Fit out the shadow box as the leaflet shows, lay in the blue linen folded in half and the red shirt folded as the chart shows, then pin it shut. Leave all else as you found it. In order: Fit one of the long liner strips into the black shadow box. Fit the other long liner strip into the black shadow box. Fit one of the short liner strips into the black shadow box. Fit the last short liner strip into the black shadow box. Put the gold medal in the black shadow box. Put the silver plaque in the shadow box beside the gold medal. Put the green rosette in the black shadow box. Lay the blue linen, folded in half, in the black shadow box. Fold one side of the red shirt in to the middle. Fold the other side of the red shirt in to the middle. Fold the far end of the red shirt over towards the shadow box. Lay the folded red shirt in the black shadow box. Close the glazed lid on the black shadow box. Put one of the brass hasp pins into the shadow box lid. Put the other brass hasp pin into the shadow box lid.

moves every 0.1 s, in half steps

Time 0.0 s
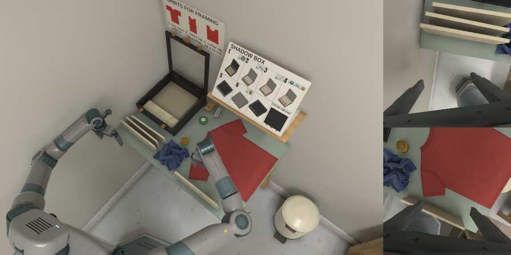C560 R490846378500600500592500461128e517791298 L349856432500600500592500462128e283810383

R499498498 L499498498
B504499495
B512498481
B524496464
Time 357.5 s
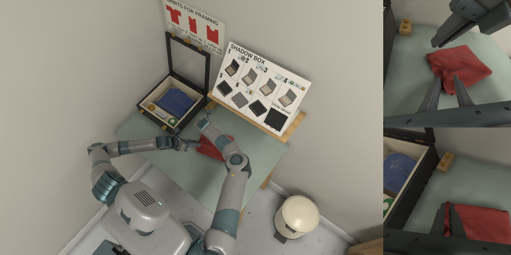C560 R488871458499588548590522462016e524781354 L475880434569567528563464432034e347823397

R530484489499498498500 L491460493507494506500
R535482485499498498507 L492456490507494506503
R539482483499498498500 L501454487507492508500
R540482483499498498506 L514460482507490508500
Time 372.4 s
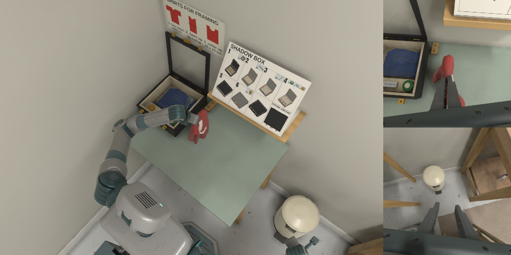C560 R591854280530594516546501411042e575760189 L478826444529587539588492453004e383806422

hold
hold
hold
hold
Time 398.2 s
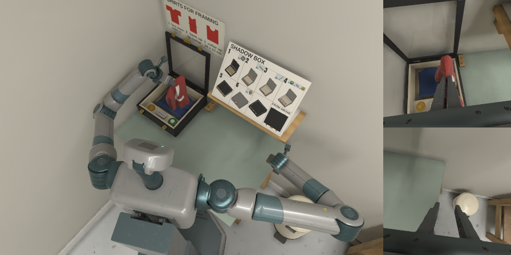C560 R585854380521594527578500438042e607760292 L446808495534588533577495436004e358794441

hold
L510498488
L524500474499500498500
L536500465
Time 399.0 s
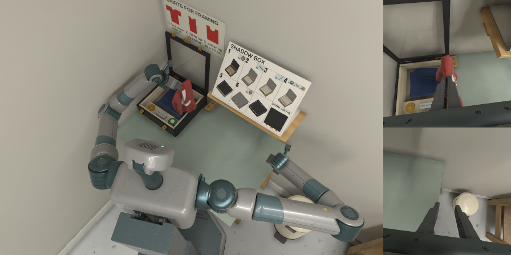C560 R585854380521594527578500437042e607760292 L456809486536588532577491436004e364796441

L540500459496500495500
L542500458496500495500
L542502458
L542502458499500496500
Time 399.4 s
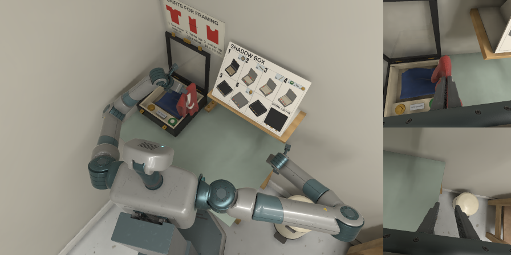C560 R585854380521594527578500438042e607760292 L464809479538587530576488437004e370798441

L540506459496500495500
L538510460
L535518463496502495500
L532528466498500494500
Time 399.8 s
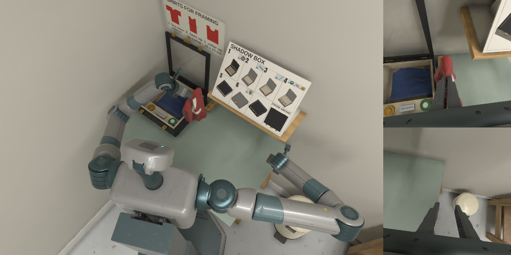C560 R585854380521594527578500438042e607760292 L471812473541587528576485437004e375801441

L529536470495500493500
L522540474495500493500
L516542481
L510542486496500495500
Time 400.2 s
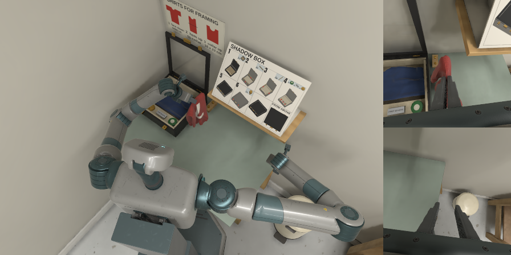C560 R585854380521594527578500438042e607760292 L475819469543586526576481437004e376807438

L503542492496500495500
L497540499496500495500
L491540505498500494500
L486534509498500494500
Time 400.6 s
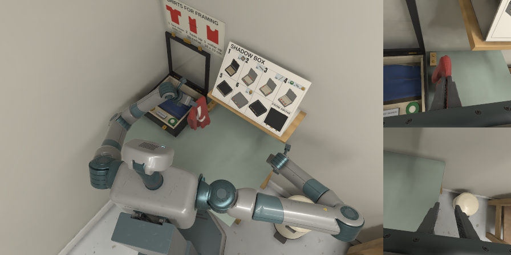C560 R585854380521594527578500438042e607760292 L475827469546586524575477438004e374812435

L482530513498500494500
L479520517496500495500
L473514519496500495500
L471506524496500495500
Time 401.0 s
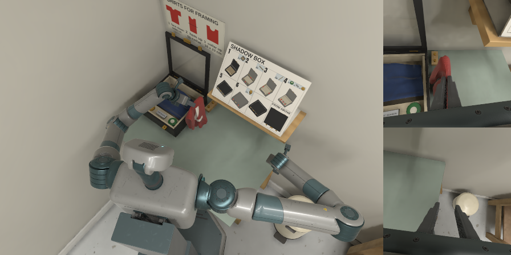C560 R585854380521594527578500438042e607760292 L472831472548585522574474438004e370814433

L467504525496500495500
L467502525496500495500
L466500528496500495500
L466500528495500493500
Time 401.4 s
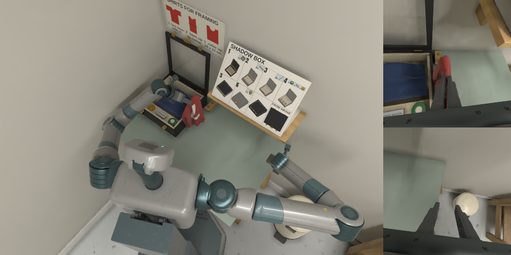C560 R585854380521594527578500438042e607760292 L466831477550584520574470439004e365814432

L466500530
L466504530498500494500
L469506531498500494500
L472508532495500493500
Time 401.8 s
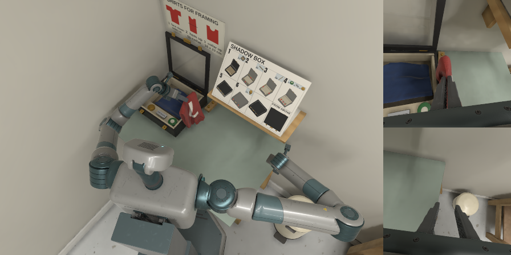C560 R585854380521594527578500438042e607760292 L461832483553583518572467439004e361814431

L472510534495500493500
L470510535496500495500
L472510534496498495500
L472510532496498495500
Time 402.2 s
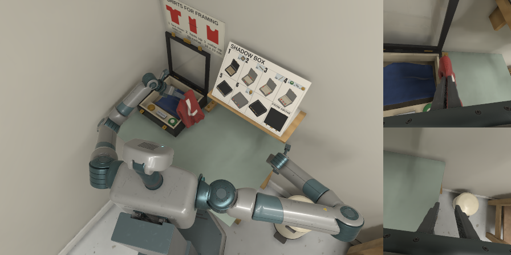C560 R585854380521594527578500438042e607760292 L457835489556582516571463441004e358814430

L474512533496500495500
L474514533498500494500
L476516533498500494500
L477518530498500494500
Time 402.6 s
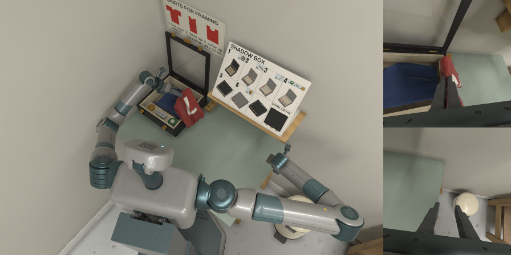C560 R585854380521594527578500438042e607760292 L453837495558580514570459441004e357813430

L479520529496500495500
L480522531496498495500
L482522531496498495500
L482522531
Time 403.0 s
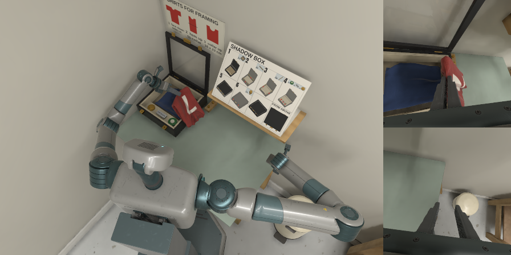C560 R585854380521594527578500438042e607760292 L450842501560579512569456443004e357813430

L481522529499500496500
L483522528498500494500
L482524526496500495500
L484524525
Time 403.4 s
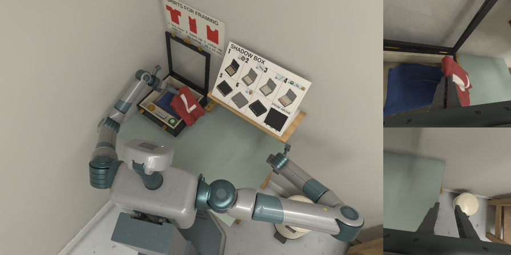C560 R585854380521594527578500438042e607760292 L447846506562578511568453444004e358814430

L485524523499500496500
L484524521499500496500
L484526519499500496500
L486526518497498497500
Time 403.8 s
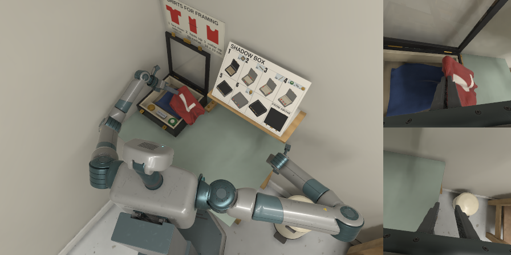C560 R585854380521594527578500438042e607760292 L445851510564576509567451444004e360814431

L487526518
L489524517499500496500
L489524515499500496500
L489524515
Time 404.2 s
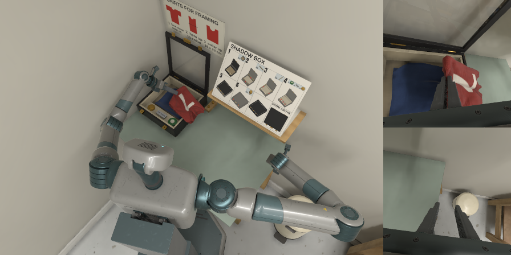C560 R585854380521594527578500438042e607760292 L443856513565575508566449445004e362814431

L488524513
L491516510499500498500
hold
hold
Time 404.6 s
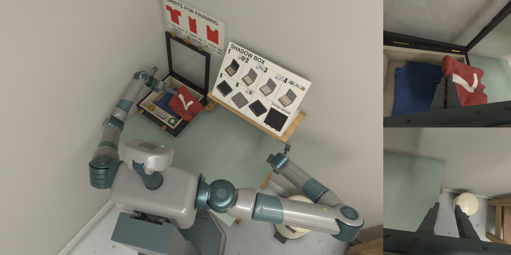C560 R585854380521594527578500438042e607760292 L442859515566575508566448445004e364814432

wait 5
L494500502500500500500
L491504505501500504500
L487508511504500505500
L485512512505500507500
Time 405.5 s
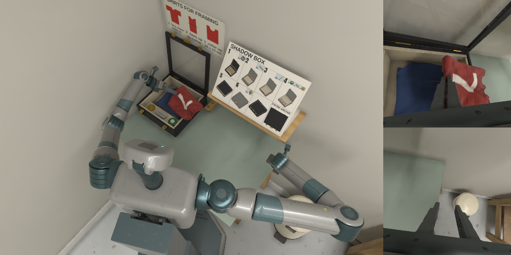C560 R585854380521594527578500438042e607760292 L441859516564576509567450445004e364813432

L484514515505500507500
L482516515507500508500
L481516518507500508500
L479516519507500508500
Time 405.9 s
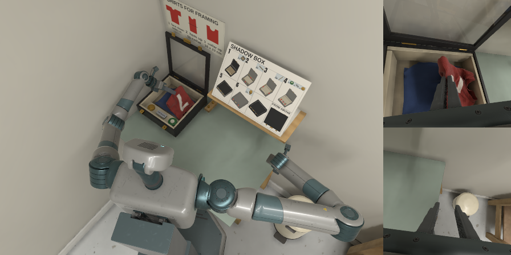C560 R585854380521594527578500438042e607760292 L439863519561579511569455443004e365812433

L477516517507500508500
L477518517508500510500
L476518516508500510500
L476516516508500510500
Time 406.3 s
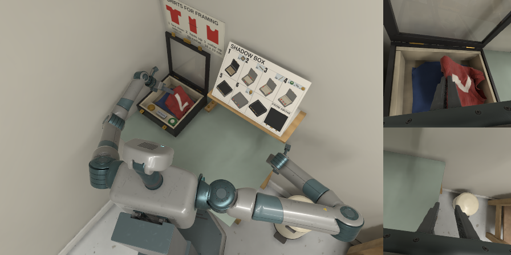C560 R585854380521594527578500438042e607760292 L435866523557581515571461441004e365811434

L476516516508500510500
L476516516508498510500
L477514513508498510500
L479512512507500508500
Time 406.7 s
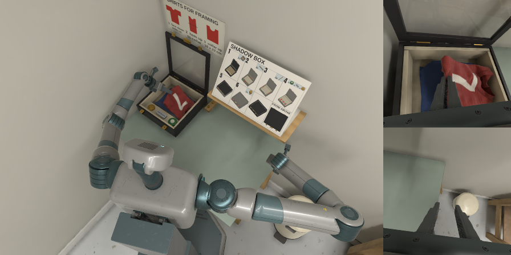C560 R585854380521594527578500438042e607760292 L431869526552584519573469440004e365811434

L482510509507500506500
L484510508507500506500
hold
hold
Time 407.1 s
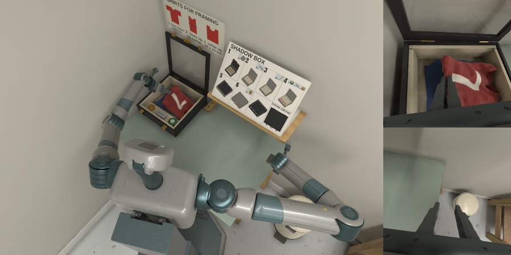C560 R585854380521594527578500438042e607760292 L429871528549585522574473438004e365811433

hold
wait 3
L492500501501500502500
L487504505503500503500
L483506506504500505500
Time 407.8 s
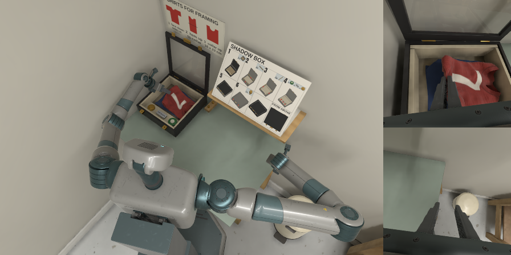C560 R585854380521594527578500438042e607760292 L428872528548585522574474438004e365811434

L481506507504500505500
L481506507504500505500
L481506507504500505500
L483508506507500506500
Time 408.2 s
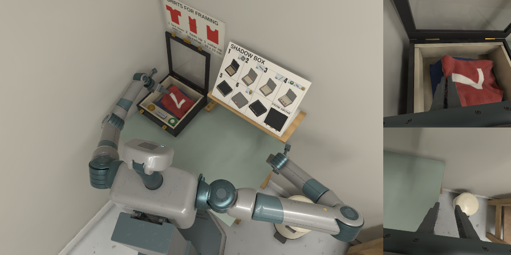C560 R585854380521594527578500438042e607760292 L425873530545586524575478438004e364811434

L485510506
L485512506504500505500
L485512506504500505500
L487512505504500505500
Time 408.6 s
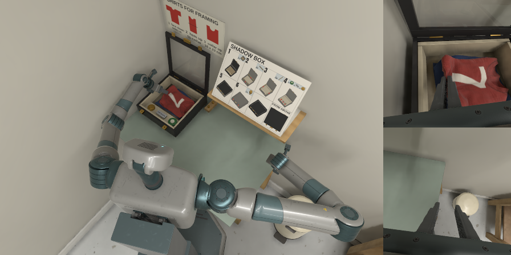C560 R585854380521594527578500438042e607760292 L423875531543586526576482437004e364811433

L488512502
L490508502
L494502500503500501500
hold
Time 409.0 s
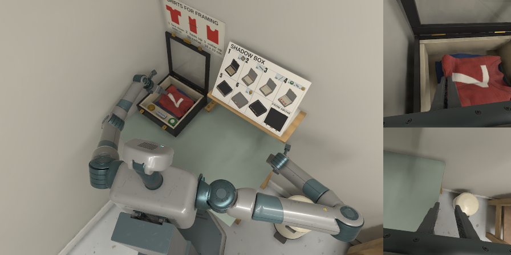C560 R585854380521594527578500438042e607760292 L422877532542587528576484437004e364812433

hold
hold
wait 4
L496502500501500504500
L494508500505500507500
